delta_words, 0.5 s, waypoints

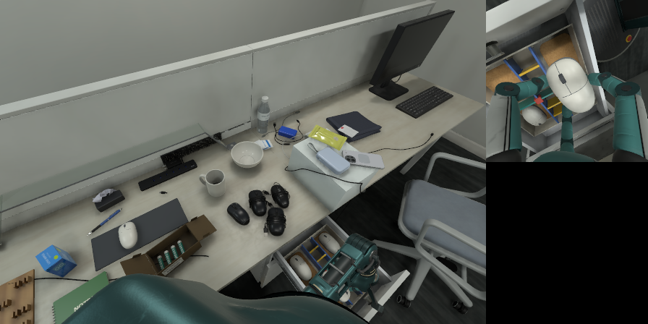R 335 829 156, -24 97 -6, -92 -20 34, 63, tips 0 -39 152, 40 23 152, -31 18 152. Base. Head 41 49. Camera 1515, 0 76 65, 100 0 0

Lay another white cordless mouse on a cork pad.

R right 3 down 41 near 21 tipnear 6 cw 6 tipright 2 close 15t501506499i485490496m511500498 B500500500
